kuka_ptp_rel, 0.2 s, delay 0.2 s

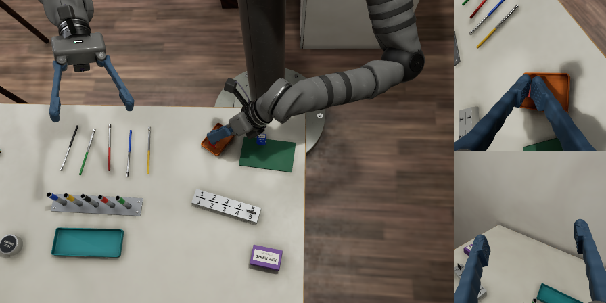R joints 61 62 -60 125 32 -32 -137, 619 -143 355, 81 58 -7, 56 -74 37, 124. L joints 31 33 -44 112 -139 77 -92, 494 15 40, 21 -67 -71, -79 30 -53, 0. Camera 873 296 1031, -32 -22 -92, -31 94 -12

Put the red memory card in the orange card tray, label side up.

L: PTP_REL {A1 0.11, A2 -0.02, A3 -0.01, A4 -0.08, A5 0.06, A6 0.03, A7 -0.02}
L: GRIP(15.4)
